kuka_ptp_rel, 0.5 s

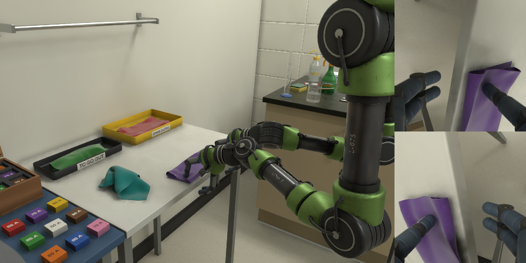R joints -31 -13 113 -50 -44 -124, 512 -76 -5, 52 0 -85, -85 9 -52, 62, tips 0 -42 145, 12 38 146, -12 38 146. L joints -26 -15 115 -45 -40 -129, 510 103 -4, 52 -1 -85, 85 8 52, 55, tips 0 38 145, 12 -34 146, -12 -34 146. Torso joints 610. Base. Camera -14 890 549, 51 -77 -37, -83 -56 2

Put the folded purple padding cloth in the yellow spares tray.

R: PTP_REL {A1 -2.24, A2 -2.92, A3 0.17, A4 -10.70, A5 2.35, A6 10.27}
R: GRIP(53.4)
R: SET_thumb({thumb_x 0.0, thumb_y 2.8, thumb_z 0.5})
R: SET_index({index_x 0.0, index_y -7.6, index_z -0.5})
R: SET_middle({middle_x 0.0, middle_y -7.7, middle_z -0.5})
L: PTP_REL {A1 -1.85, A2 -2.86, A3 -0.27, A4 -11.77, A5 3.47, A6 11.49}
L: GRIP(45.5)
L: SET_thumb({thumb_x 0.0, thumb_y -10.6, thumb_z -0.6})
L: SET_index({index_x 0.0, index_y 6.3, index_z -0.2})
L: SET_middle({middle_x 0.0, middle_y 6.9, middle_z -0.7})
